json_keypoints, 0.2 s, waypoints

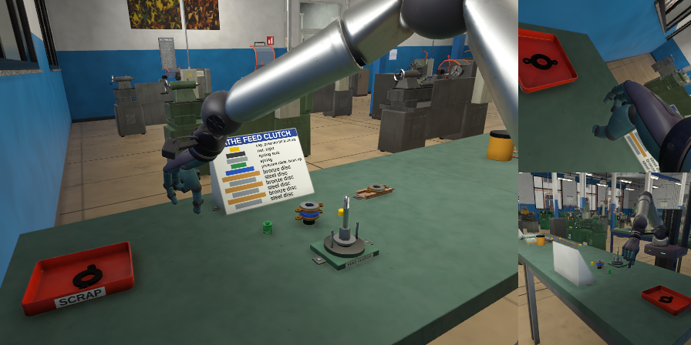R 698 184 115, 9 -5 -99, 92 38 7, 34, tips 15 13 125, 15 80 126, 6 44 74, -10 40 66, -22 39 59. Base. Camera 73 385 395, 80 -50 -32, -54 -84 -3
{"arm": {"points": [687.0, 189.8, 234.3, 673.6, 173.8, 113.2, 723.1, 194.3, 116.9], "thumb": [15.1, 13.3, 124.6], "index": [15.0, 80.3, 125.6], "middle": [5.9, 43.6, 73.6], "ring": [-10.0, 40.1, 65.5], "little": [-21.7, 39.0, 59.1]}, "base": [0.0, 0.0, 0.000]}

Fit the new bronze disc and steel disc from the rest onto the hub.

{"arm": {"points": [683.5, 114.3, 234.7, 665.7, 104.3, 113.0, 720.5, 122.5, 117.3], "thumb": [15.3, 10.4, 124.6], "index": [15.3, 83.3, 125.7], "middle": [6.1, 43.6, 74.6], "ring": [-10.0, 40.3, 66.3], "little": [-21.4, 39.6, 58.7]}, "base": [-0.1, 0.1, 0.000]}
